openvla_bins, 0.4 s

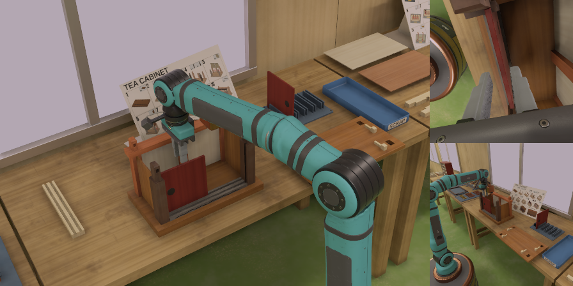R -98 35 1670, 5 80 59, -53 -48 70, 24. Base. Camera 2042, -5 -80 -59

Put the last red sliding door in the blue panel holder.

129 153 148 128 128 128 57 128 128 128
